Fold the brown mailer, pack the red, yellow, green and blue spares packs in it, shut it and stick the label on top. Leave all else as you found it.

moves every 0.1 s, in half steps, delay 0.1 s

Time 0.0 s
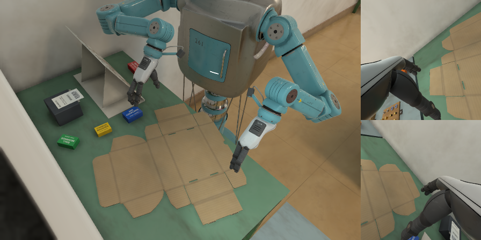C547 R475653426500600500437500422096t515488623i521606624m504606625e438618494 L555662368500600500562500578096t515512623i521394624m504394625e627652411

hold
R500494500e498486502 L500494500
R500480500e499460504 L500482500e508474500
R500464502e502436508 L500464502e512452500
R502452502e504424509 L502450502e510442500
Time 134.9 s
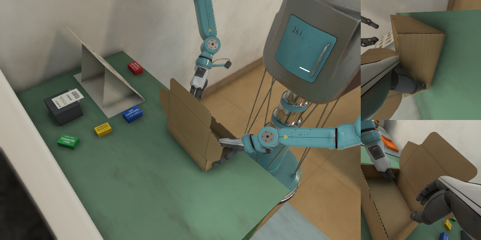C547 R521674438489597476458474413029t515525625i521569626m505569626e528585523 L538701384446567450565496424005t513451623i521432624m504431625e640633371

Lt501500500i501500500m500500501
Lt500501500i500499500m500499500
Lt500501500i500498500m500498500
R500500500 Lt500501499i500498500m500498499
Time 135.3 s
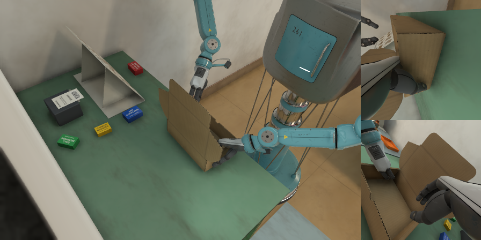C547 R521674438489597476458474413029t515525625i521569626m505569626e528585523 L538701384446567449565496424008t514453624i521431624m504430625e640633371

Lt500502500i500497500m500497500
Lt500513500i500493500m500494500
Lt501520501i500494501m500496501
Lm500499501
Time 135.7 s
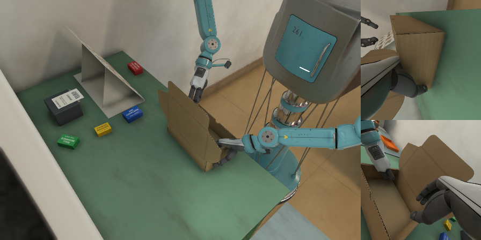C547 R521674438489597476458474413029t515525625i521569626m505569626e528585523 L538701384445567449565496424021t514461624i521425624m504425625e641634371

Li500500501m500502501
Li500503500m500504500
Li500504500m500504499
L500486500i500504500m500504499
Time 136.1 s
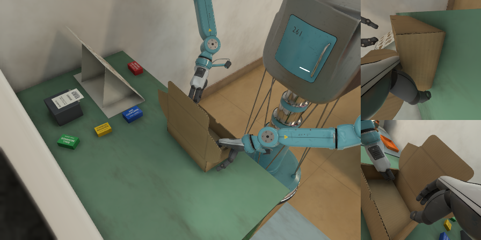C547 R521674438489597476458474413029t515525625i521569626m505569626e528585523 L538701384445567449565496424033t515474624i522425625m504427626e641634371

L502462501503500502500i500504500m500503500
L510444503514500504500i500504500
L519438511529500506500i500504500
R500500500 L525440513539498505500m500501500
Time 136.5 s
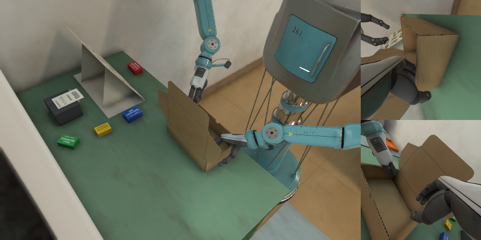C547 R521674438489597476458474413029t515525625i521569626m505569626e528585523 L540693385444569454565502424029t515474624i521430625m504430625e643630368

L530444508543492502500
L533454503541484497500
L534466497539474493500
L532472493537470489500
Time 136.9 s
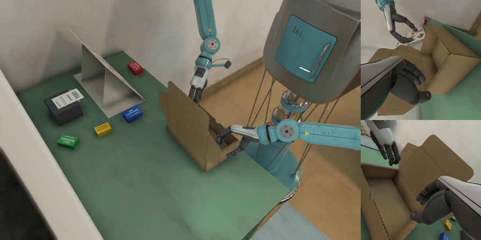C547 R521674438489597476458474413029t515525625i521569626m505569626e528585523 L546682387448580472571523434028t515474624i521432625m504431625e651624361

L533474492536468486500
L534476490536468486500
L534476490536468486500
L534476490534470485500
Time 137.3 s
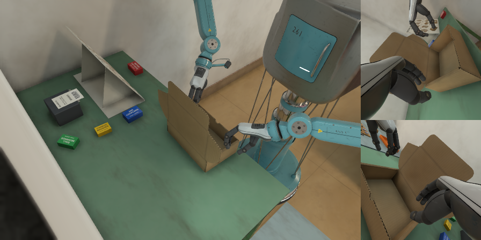C547 R521674438489597476458474413029t515525625i521569626m505569626e528585523 L554677386461591484587530460028t515474624i521432625m504431625e658624359

L532476489533470487500
L528480491529474489500
L522484494524480491500
L515490495516488493500
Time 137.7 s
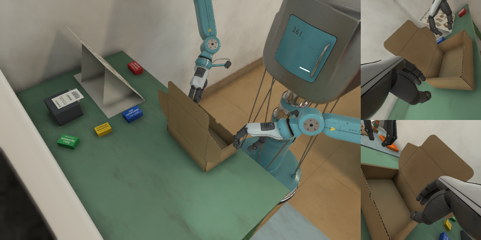C547 R521674438489597476458474413029t515525625i521569626m505569626e528585523 L561672384471596499595528486028t515474624i521432625m504431625e665622358

L505496499506494497500
hold
hold
hold
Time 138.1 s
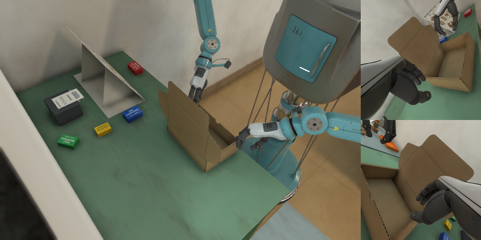C547 R521674438489597477458474413029t515525625i521569626m505569626e528585523 L562672384474596502596526491028t515474624i521432625m504431625e666621357

hold
hold
L502498501
hold
L503498499
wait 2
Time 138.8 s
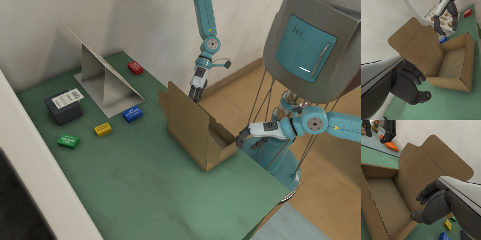C547 R521674438489597476458474413029t515525625i521569626m505569626e528585523 L562671384474596502596526491028t515474624i521432625m504431625e666621357

hold
R512484491492510505500t500496500i500504500m500504500e499512509
R525464482484520511500t500490500i500510500m500510500e499526513
R539442477475530515500t500485500i500514500m500514500e500540512
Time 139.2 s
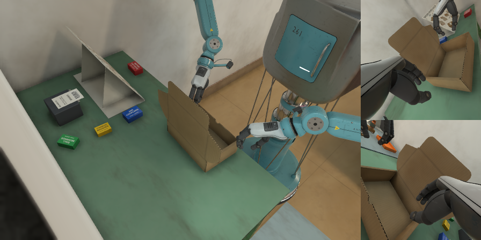C547 R522672436486595474455470416033t515523625i521571626m504571626e528585524 L562671384474596502596527491028t515474624i521432625m504431625e666621357

R546424474471538518500t500483500i500516500m500517500e502542492
R551404477471544518500t500482500i500517500m500517500e504530465
R552390487473548514500t500483500i500517500m500517500e506510443
R541384513485544505500t500487499i500511500m500513499e502478457
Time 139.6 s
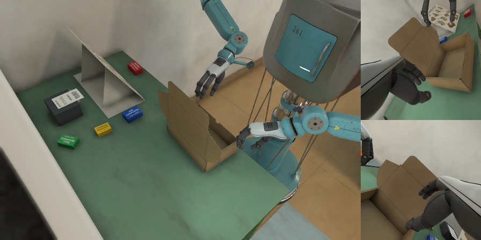C547 R531654431465586463439449439075t515502625i521592626m504592626e528592522 L562671384474596502596527491028t515474624i521432625m504431625e666621357

R523384539501534494500t500492499i500506500e500452493 L500500500
R502400564517520482500i500503499e495430544
R486420575524508475500e499424581
R480446569524500475500i500501500e504438591 Le499494497
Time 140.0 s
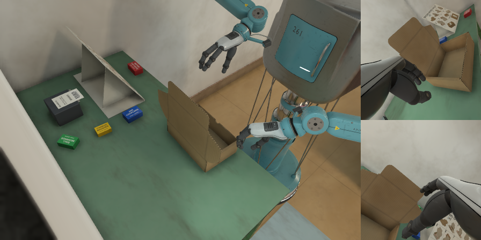C547 R535632441464590473424456452096t515491624i521601625m504602625e528584521 L563671384474596502596526491028t515474624i521432625m504431625e666621357

R485464554522496478500
R493480528
R497496510
R498500499501500498500
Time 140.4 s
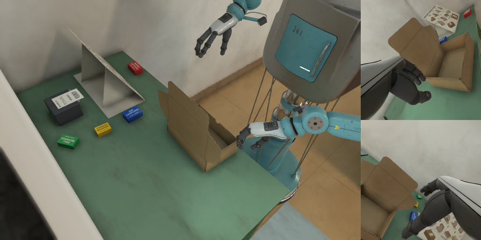C547 R533626451476596484421471446096t515491624i521602625m504602625e529575536 L563671384473596502596527491028t515474624i521432625m504431625e666620357

hold
hold
hold
B502499503
